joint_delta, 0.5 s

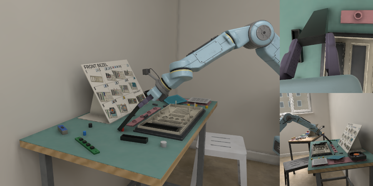R joints 4 42 12 81 -70 25 -116, 790 -9 124, 72 -19 -66, -26 -97 0, 41. Torso joints 418. Base. Camera 806 896 352, 0 -98 -21, -100 0 0

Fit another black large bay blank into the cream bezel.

R477560487363491564482491
